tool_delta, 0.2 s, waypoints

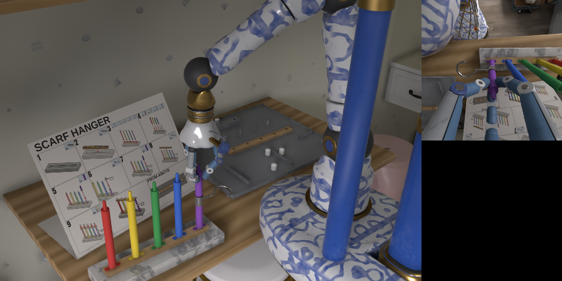R -26 634 956, -2 100 0, -99 -3 -10, 12, tips 0 -12 146, 13 8 146, -12 7 146. Base. Camera 834, 0 49 87, 100 0 0

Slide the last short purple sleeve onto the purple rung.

R500500504501500500502t500498500i501501500m499501500 B500500500
